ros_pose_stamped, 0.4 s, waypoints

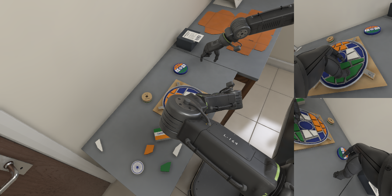R 463 -329 115, 0 0 -100, 88 48 0, 37, tips 12 5 105, 13 73 105, 5 37 62, -8 34 55, -18 33 50. L 392 -117 54, 10 -33 -94, -96 -28 0, 17, tips 13 -18 104, 13 -60 105, 5 -36 62, -8 -34 55, -18 -33 50. Base. Camera 301 350 757, 39 -40 -83, -81 -58 -9
right_pose: {position: {x: 0.4633, y: -0.3291, z: 0.1150}, orientation: {x: -0.510, y: -0.860, z: -0.001, w: 0.001}}
right_gripper: {position: 0.0371}
right_thumb: {thumb_x: 0.0124, thumb_y: 0.0052, thumb_z: 0.1047}
right_index: {index_x: 0.0128, index_y: 0.0727, index_z: 0.1055}
right_middle: {middle_x: 0.0053, middle_y: 0.0370, middle_z: 0.0619}
right_ring: {ring_x: -0.0080, ring_y: 0.0336, ring_z: 0.0552}
right_little: {little_x: -0.0182, little_y: 0.0328, little_z: 0.0495}
left_pose: {position: {x: 0.3917, y: -0.1170, z: 0.0540}, orientation: {x: 0.786, y: -0.593, z: 0.140, w: 0.103}}
left_gripper: {position: 0.0172}
left_thumb: {thumb_x: 0.0126, thumb_y: -0.0184, thumb_z: 0.1042}
left_index: {index_x: 0.0129, index_y: -0.0602, index_z: 0.1054}
left_middle: {middle_x: 0.0052, middle_y: -0.0364, middle_z: 0.0620}
left_ring: {ring_x: -0.0082, ring_y: -0.0335, ring_z: 0.0551}
left_little: {little_x: -0.0180, little_y: -0.0330, little_z: 0.0498}
base: {forward: 0.0000, left: 0.0000, turn_left: 0.000}

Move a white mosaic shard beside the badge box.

right_pose: {position: {x: 0.4634, y: -0.3285, z: 0.1152}, orientation: {x: -0.510, y: -0.860, z: -0.001, w: 0.000}}
right_gripper: {position: 0.0369}
right_thumb: {thumb_x: 0.0125, thumb_y: 0.0052, thumb_z: 0.1047}
right_index: {index_x: 0.0128, index_y: 0.0732, index_z: 0.1055}
right_middle: {middle_x: 0.0052, middle_y: 0.0369, middle_z: 0.0614}
right_ring: {ring_x: -0.0080, ring_y: 0.0336, ring_z: 0.0546}
right_little: {little_x: -0.0181, little_y: 0.0328, little_z: 0.0496}
left_pose: {position: {x: 0.4834, y: 0.0211, z: 0.0695}, orientation: {x: 0.854, y: -0.490, z: 0.152, w: 0.086}}
left_gripper: {position: 0.0178}
left_thumb: {thumb_x: 0.0126, thumb_y: -0.0178, thumb_z: 0.1043}
left_index: {index_x: 0.0129, index_y: -0.0603, index_z: 0.1055}
left_ring: {ring_x: -0.0082, ring_y: -0.0335, ring_z: 0.0560}
left_little: {little_x: -0.0181, little_y: -0.0332, little_z: 0.0496}
base: {forward: -0.0001, left: 0.0000, turn_left: 0.000}
